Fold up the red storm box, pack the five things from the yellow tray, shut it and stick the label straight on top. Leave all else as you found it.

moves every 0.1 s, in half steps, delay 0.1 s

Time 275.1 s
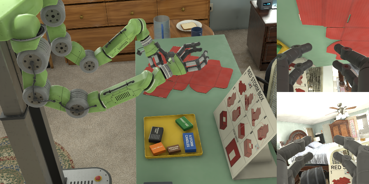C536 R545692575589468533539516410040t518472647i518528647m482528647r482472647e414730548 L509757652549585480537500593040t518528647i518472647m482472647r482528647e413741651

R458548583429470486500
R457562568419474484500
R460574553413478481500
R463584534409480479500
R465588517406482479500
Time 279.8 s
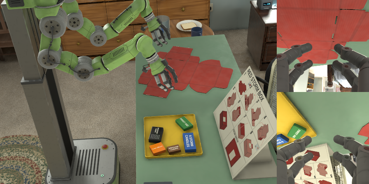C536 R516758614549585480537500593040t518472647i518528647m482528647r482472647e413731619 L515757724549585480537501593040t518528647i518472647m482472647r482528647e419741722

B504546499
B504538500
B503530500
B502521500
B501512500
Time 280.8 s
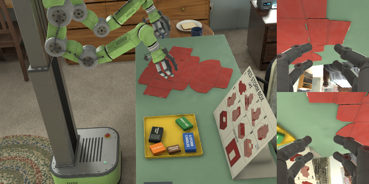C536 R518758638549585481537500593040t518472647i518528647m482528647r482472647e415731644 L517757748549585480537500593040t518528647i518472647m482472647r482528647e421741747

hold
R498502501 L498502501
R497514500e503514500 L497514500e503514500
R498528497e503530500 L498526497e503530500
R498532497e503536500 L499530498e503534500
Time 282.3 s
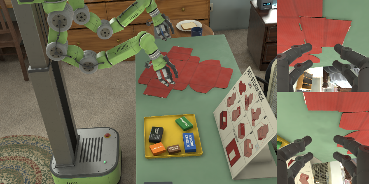C536 R519771637549585480537500593040t518472647i518528647m482528647r482472647e415739644 L525763749548585480537501593040t518528647i518472647m482472647r482528647e428744749

R499576496 L606526504
R496554498 L602532498
R497528500 L594540488
L589548482
Ri500501500 L576564477
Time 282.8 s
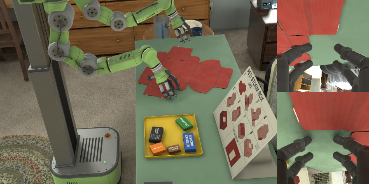C536 R521788636550585480537500593039t518472647i518527646m482528647r482472647e413743644 L553771750548585479538501593040t518528647i518472647m482472647r482528647e448733750

L557572479
L527568487
R493508498500500503500 L504554495
R482508496500492510500i500501501 L468532501501494502500
R468508494503484518500 L438512505502490509500
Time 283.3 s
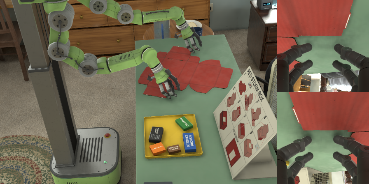C536 R521788636549585480537500593040t518472646i518527646m482528647r482472647e413743644 L565787746548585480538501593040t518528647i518472647m482472647r482528647e458723749

R457510493505478524500i500501501 L416510506504486515500
R454510492505476526500 L414510506505486516500
R457510493502476526500 L414510506503486518500
R458512494502478526500 L415510507501486517500t501500500
R458512494502478526500 L415510507501486517500i500499501
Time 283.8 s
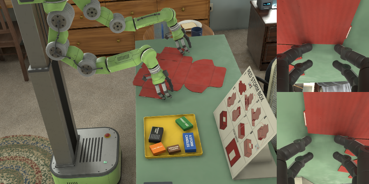C536 R512788635536593491521501598041t518472647i518529646m482528647r482472647e413741642 L547788748542590487527501596039t518528647i518473646m482472647r482528647e444737747

R455512494502476526500i500500501 L415510507503486518500
R455510494502476526500 L415510507503486518500
R458510494502478526500 L415510507502486519500
R471510495501486517500 L413510508501486517500
L413510508502486516500
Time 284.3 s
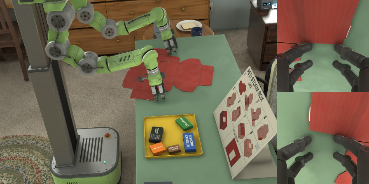C536 R502789634517599500502500600040t518472647i518528646m482528647r482472647e415738641 L527789750531595494515502599039t518527646i518472647m482472647r482528647e432744746

L413510508503486518500
L415510507502486519500t501501501e458518497
L415510507502486519500i500499500e458518497
Ri500501502 L420510508502488516500e458514497
L446508506501492512500e472506499
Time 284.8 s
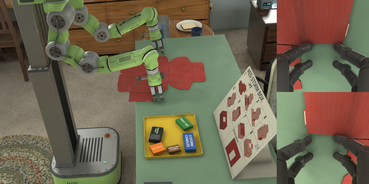C536 R501790633514599500500500600040t518472646i518528646m482528647r482472647e416738640 L506789752519598499503501600039t519527647i518472647m482472647r482528647e420748744

Lt500502500e490502500
Ri500502501
hold
R497506500
R504496499 L506494501
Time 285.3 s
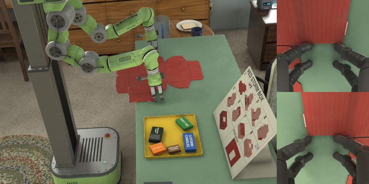C536 R501789633514599500500500600040t518472647i518528647m482528647r482472647e416737640 L499790752514599500499500600039t519528646i518472646m482472647r482528647e417749744

R516482501 L518480501
R537462502 L538460501
R548448501i500499499 L546450500t500499500
R534460499 L533460500
L512484499
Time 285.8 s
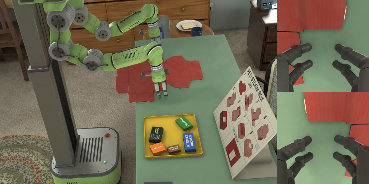C536 R507783633514599500500500600041t518472647i518529648m482528647r482472647e423734640 L506783752514599500499500600041t519529647i518472647m482472647r482528647e424745745

hold
R496498501 L496498501
B499499500
B490499500
B475499500
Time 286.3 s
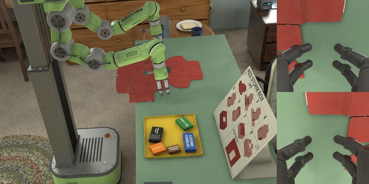C536 R509781633514599500499500600040t518472647i518528647m482528647r482472647e424733640 L508781752514599500499500600040t519528647i518472647m482472647r482528647e426744745

B459499500
B451498500
B453498500
B464499500
B481500500
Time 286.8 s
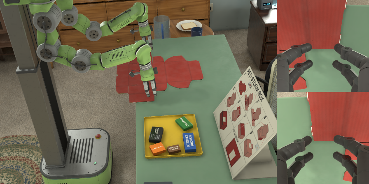C536 R489780632515599500499500600040t518472647i518528647m482528647r482472647e405733639 L487780751515599500499500600040t519528647i518472647m482472647r482528647e406744744

hold
hold
hold
hold
R484490499
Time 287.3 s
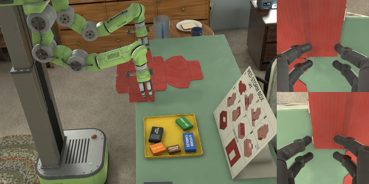C536 R487782632513599500499500600040t518472647i518528647m482528647r482472647e401733639 L486782751513599500499500600040t519528647i518472647m482472647r482528647e403744744

hold
hold
hold
hold
hold
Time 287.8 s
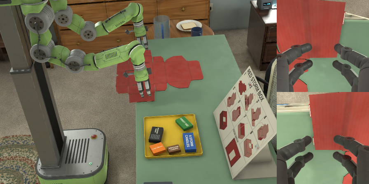C536 R485781632514599500499500600040t518472647i518528647m482528647r482472647e401733639 L484781751514599500499500600040t519528647i518472647m482472647r482528647e403744744

R519498498523504490500 L480498460499500496500
R539496495545508483500 L461496419500500493500
R550498492557510479500 L453496395501500492500
R551500494559510478500 L459496393500500490500
R553502497559512478500 L464500394500500490500
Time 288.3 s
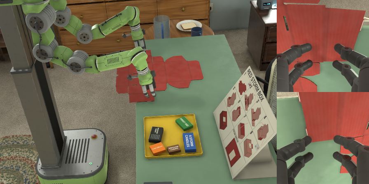C536 R493781633523595523503476597040t518472647i518528647m482528647r482472647e403732634 L479781738518598500499500600040t519528647i518472647m482472647r482528647e395747740

R554500501559512478500 L467502397500500490500
R550498507559510478500 L469504397498500491500
R547496512557512476500 L469504397498500491500
R546494518557512476500 L473506405498500491500
R544494522557512479500 L477512417
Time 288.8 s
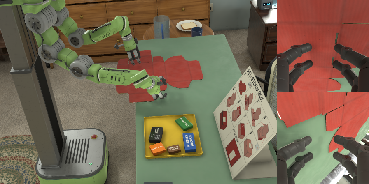C536 R507781635542566562502431572040t518472647i518528647m482528647r482472647e409734625 L471782711527596501499499600040t519528647i518472647m482472647r482528647e386749734

R545494529559512478500 L485524438499502498500
R543494530554512479500 L493534458
R527496519535508486500 L497540480
L498534494
L497522502
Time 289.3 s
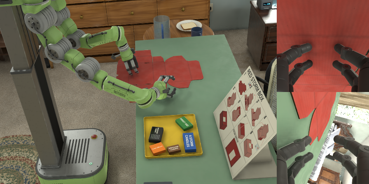C536 R518779641556525579493407535040t518472647i518528647m482528647r482472647e417734620 L468788696529596501499499600040t519528647i518472646m482472647r482528647e384750731

hold
hold
Li500499501
R503498508
R517498542 Lt499500500
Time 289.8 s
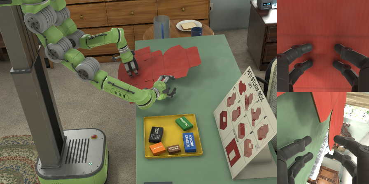C536 R518778641556524579493406534040t518472647i518528647m482528647r482472647e417734620 L468790696529596500499500600039t519528647i518473646m482472646r482528646e384750731

R535498579
R545496599 Li500498501
R544492594 L501504504m500499501
R527494562 L518482504500500503500r500500501
L541460501500500507500
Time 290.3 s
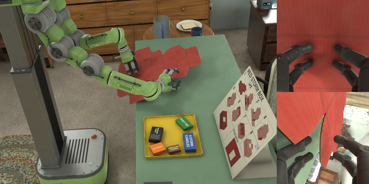C536 R526778659556524579493406534040t518472647i518528647m482528647r482472647e422733627 L468790696529596500499500600039t518528646i518473646m482472646r482528646e384750731

L562464493500500507500t501500500
L562492485500500507500
L540520490i500501499
Rr500501499 L513532497m500501499r500500499
L498524504
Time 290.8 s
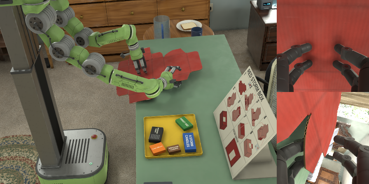C536 R528778662556525579493406534040t518472647i518528647m482528647r482471647e422733629 L481787693523597500499500600040t519528646i518471647m482471647r482528647e398745726

Li500500501
hold
R500500503t500502500 Lm500501500r500499500
Lt500495499i500507499m500508498r500492498
R497494502498498497500t500503499r500501500 L494514505500500497500t500491498i500513497m500514496r500485496
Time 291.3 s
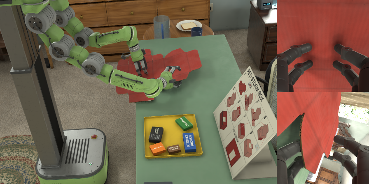C536 R527778662556524579493406534042t518470647i518528647m482528647r482472646e423733629 L481788693524597500499500600040t519528646i518472646m482472646r482528646e398745726

R492480503493488488500 L494514505500500490500t500489497i500516496m500515496r500485496
R486470505488478481500t500504499 L492512503499500486500t500491498i500511498m500507498r500492498
R482466506487474477500 L492510499499500483500t500502502i500492503m500490503r500510503
R478468504486474475500 L492512496498500481500t500506503i500487504m500486504r500514504
R478470501487476477500 L494514495497500482500t500507503
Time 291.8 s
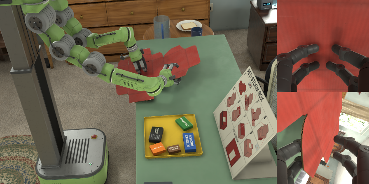C536 R525773663549524584477411539041t518471647i518528647m482528647r482472646e424731628 L481788695531595501499499600023t519523644i518484643m482484643r482516643e394747727

R486482501493486488500 L494516499t500507503i500488503m500494501
Li500488503
R500500500500498500500t500504499 Li500487503
Lt500506503i500487503
Li500487503
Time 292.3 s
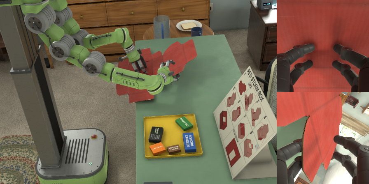C536 R522769663542524588464416540041t518471647i518528647m482528647r482472646e425730627 L480787694538592501499499600033t519526646i518477645m482472646r482527646e390749728

R498500501 L500500500500500500500i500487503
Lt499507502i500488502
Li500489502
R498498501
R498496501
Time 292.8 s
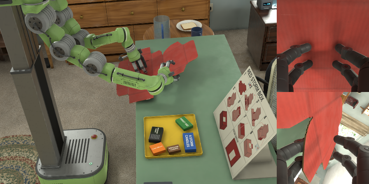C536 R522770663542524588464416540039t518473646i518528647m482528647r482472646e425730627 L480786693537593501499499600044t518530648i518470647m482472646r482527646e391748727

R498496501 L498508504t500502500i500492502
R494490502498496494500 L494518505498500494500i500493502
R487484503494492489500t501501500 L492530506499500488500t500501500i500494502
R478476501491484482500 L489532506499500486500
R471474502490478477500 L489530506501500484500i500495502
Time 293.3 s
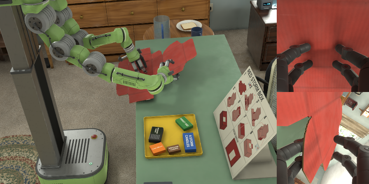C536 R521768663540524588459418540040t519472647i518528647m482528647r482472646e424731627 L480786693541591500499500600045t518530647i518469647m482472646r482527646e389749729

R468472501489476473500 L491526504501500484500t501500500
R464478502489476473500t499504499 L491524504502502483500i500496501
R460478503489474473500 L491522504502502483500t502500500i500497502
R458480504491474474500t499505499 L491522504502500483500t502499500
R458486504492474473500 L491522504502500483500i500498502
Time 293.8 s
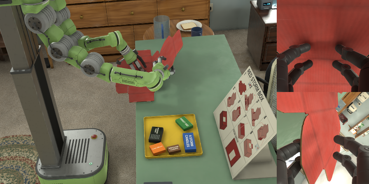C536 R512762663527524593434434537042t519471647i518528647m482528647r482472646e422731626 L480787694554584499500501600045t518530647i518469647m482472646r482527646e381752732

R457490503492474473500 L491522504502500483500t501498500
R452496504491476472500 L492522506501500484500i500499501
R450500503493478470500 L492522506501498484500
R448502504493478470500 L494522505502498483500t501497500i500500501
R448504504493478470500 L494522505502500483500i500501501
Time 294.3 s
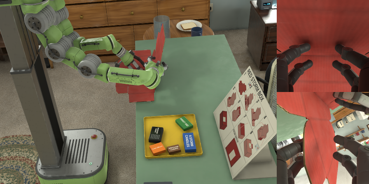C536 R500760664514527595413457525040t518472647i518528647m482528647r482472646e418734626 L479787694567575500499501600045t518530647i518469647m482472646r482527646e374754736

R451506505493480468500 L494522505502500486500t501497500
R454510505494480466500t501503499 L495522504502500486500t501496500i500502501
R456514506496482468500 L496522505502500483500
R458520504497486467500 L496522505502500483500i500503501
R460526503498488464500 L496522505501500484500t501496500
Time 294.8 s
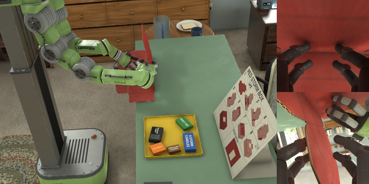C536 R487761664506530595402485511039t518473646i518528647m482528647r482472646e410738628 L478786694577564500499501600044t518529647i518469647m482472646r482527646e369755739

R462530504498488464500t500501500 L496522505502500486500i500504501
R466532501496488465500 L498522504503500490500t501496500
R467534500498492464500 L501522504502500496500i500505500
R468536501499494463500t500501501
R471536502499496466500t500500501 Li500504500
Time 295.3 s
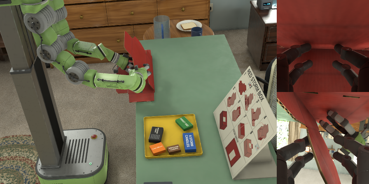C536 R477768665507530595402518501039t518473646i518528647m482528647r482472646e401745630 L478786693584554500500501600041t518528647i518471647m482472646r482527646e365755742

R481526502499496478500 Lt501497499
R498510501 Li500505500
R531484494495502519500t500501499
R562464485488506540500 L500520507501500504500
R589462478479506541500 L503520508501500514500
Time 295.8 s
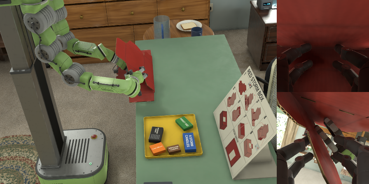C536 R475772664509531595405530499040t518472647i518528647m482528647r482472646e397747631 L478786693584554500500501600041t518528647i518471647m482472646r482527646e365756742

R599480475473504533500 L505520506503498528500i500505499
R599490465467502526500 L506520505502500536500
R592498452460502520500 L506522505502500536500i500506499
R570510437453502511500 L505522506502500536500
R550524427447502503500t500499500 L503524508502500536500
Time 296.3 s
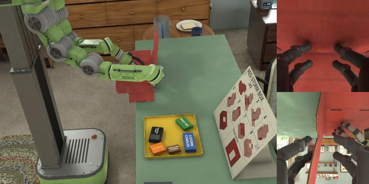C536 R498768656500554584400502499040t518473646i518528647m482528647r482472646e424729625 L479787693571570500499501600040t518528646i518471646m482472646r482527646e372754737

R526540442443500498500 L500524507501500537500
R508548471440500498500 L500524507501500537500
R490562497440500498500 L500526507502500536500t502497500
R479566506443502498500 L498526507501500534500
R480548507462500499500 L498526507500500536500
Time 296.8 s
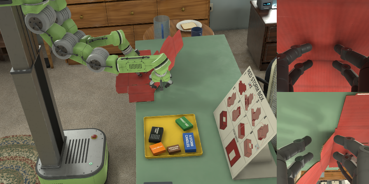C536 R504779643499587550400500499041t518472646i518528647m482528647r482472646e429726628 L481787693546589500499501600040t518528646i518472646m482472646r482527646e386750730

L495526506500500536500
L494524505501500524500t502499501
Li500504501
Lt501500501
Lt501501501
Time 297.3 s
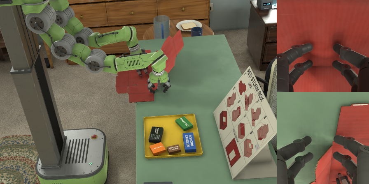C536 R502786643500594535400500499041t518472646i518528647m482528647r482472646e426731633 L482788694526597500499500600036t519526646i518473646m482472646r482527646e397745726

hold
R498500501 Li500502500
R486500505497500500500 L489522506501500504500t501501500i500501500
R462498516493500500500 L489522506500500507500t500502500
R439492526493500500500 L489522506500500507500t500502501
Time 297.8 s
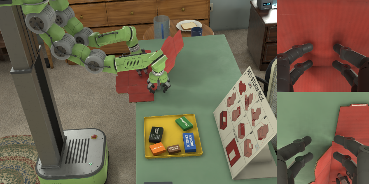C536 R501786644500594534400500499041t518472646i518528647m482528647r482472646e425731633 L482788693525597500499500600036t519526646i518474646m482472646r482527646e398745726

R431478525497500500500 L490522507500500507500t500502501i500500501
R436470531503500500500 L490522507502500509500i500499501
R447476546508500501500r500501500 L489522506500500510500
R463488564514500502500 L491522504500500510500t501503501
R480504573517498502500 L494522505500500510500t501504502i500498502
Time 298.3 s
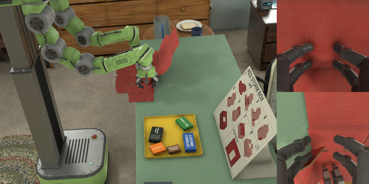C536 R486781651501594533400501499041t518472646i518528647m482528647r482471647e410738638 L481789693519598500499500600036t518526646i518474646m482472646r482527646e401743725

R500516576517498502500 L492522506500500510500i500497502
R521526570511500501500r500501500 L491522504500500510500
R527524552507500500500r500501500 L491522504500500507500i500496501
R516514528 L491522504500500507500t501505501
R495496494496500495500 L491522504500500507500i500495501
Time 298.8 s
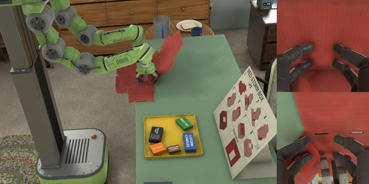C536 R487785668499590543400500499041t518472646i518528647m482528647r482473646e411739641 L482789693511599500499500600036t518527647i518475646m482472646r482527646e405741724

R470476457489504486500
R456464433483506478500 L494512515t501506502i500495502
R451464426479506476500r500499500 L508494537i500494502
R442474441477504477500 L520488553i500495502
R420484465477506477500 L527498552t500501500i500499501
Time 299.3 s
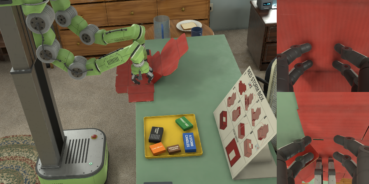C536 R481779658513593534401513501041t518472646i518528647m482528647r482473646e399743640 L482789696507600500499500600045t519530648i518469647m482472646r482527646e407740724

R400494491479506476500 L519518538t499497499i500503499
R389502509479506476500 L506532521
R391510525477506477500 L496538508t499497499i500505499
R402518547477506477500 L494540505i500507499
R419528565477504477500 Lt499497500i500508500
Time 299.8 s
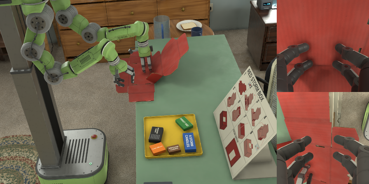C536 R457778655535593515406535502041t518472646i518528647m482528647r482472646e365750641 L487789704509600499499501600047t519530647i518466647m482472646r482527646e410739727

R431534575481504479500 Li500509500
R450542573487502483500 Lt499496500i500511500
R477554563493500490500 Li500512500
R497552545 Li500513500
R505530524 Lt499495500i500514500
